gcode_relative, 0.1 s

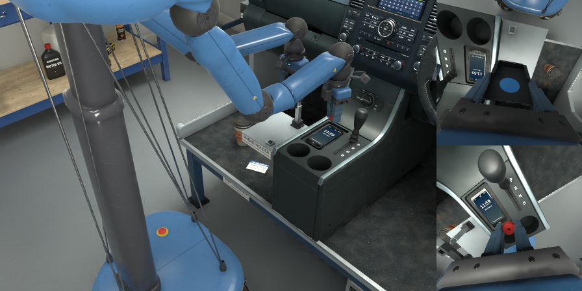R 560 -280 149, 0 0 -100, -39 -92 0, 25. L 556 -98 175, 0 0 -100, 0 100 0, 75. Base. Camera -523 -1055 1051, 48 62 -61, 77 -64 -5

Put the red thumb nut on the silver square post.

T1 G91 G1 X0.0 Y0.0 Z0.0 A0.0 B0.0 C0.0 S0.0
T2 G91 G1 X0.4 Y-0.1 Z-2.6 A0.0 B0.0 C0.0 S64.7
